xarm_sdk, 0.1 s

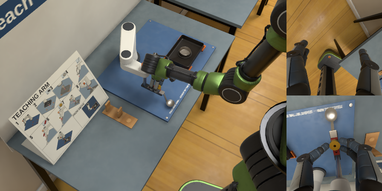R 466 -352 899, 0 1 -100, 25 97 1, 25, tips 0 -21 144, 12 20 146, -12 21 146. L 551 403 958, 14 -3 -99, 51 -85 10, 126, tips 0 75 145, 12 -74 147, -12 -74 147. Base. Camera 248 507 2092, 18 -54 -82, -94 -33 1
right.set_servo_cartesian([465.9, -351.5, 898.8, 179.5, -0.4, 165.4])
right.set_gripper_position(165)
right.move_thumb(0.0, -21.1, 144.0)
right.move_index(11.5, 20.3, 145.7)
right.move_middle(-11.5, 20.8, 146.0)
left.set_servo_cartesian([550.7, 403.5, 958.3, 174.1, -5.9, 31.4])
left.set_gripper_position(850)
left.move_thumb(0.0, 75.2, 145.4)
left.move_index(11.5, -74.1, 146.5)
left.move_middle(-11.5, -74.1, 146.5)
base.move(0.0, 0.0, 0.0)

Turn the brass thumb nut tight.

right.set_servo_cartesian([466.8, -351.2, 898.4, 179.8, 0.2, 197.4])
right.set_gripper_position(164)
right.move_thumb(0.0, -20.7, 144.4)
right.move_index(11.5, 20.5, 145.6)
right.move_middle(-11.5, 21.0, 145.9)
left.set_servo_cartesian([550.9, 403.5, 958.2, 174.0, -5.9, 31.4])
base.move(-0.1, 0.1, 0.0)
